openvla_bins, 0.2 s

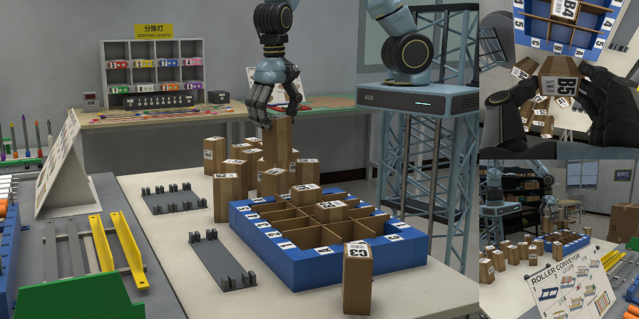R 105 -116 1445, 5 96 28, -87 18 -46, 68, tips 0 -46 176, 30 44 178, 0 45 178, -30 40 178. Camera 548, -2 -97 -25

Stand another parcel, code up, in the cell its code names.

145 136 103 129 145 131 90 128 128 128 128 128 128 128 128 128 128 128 128
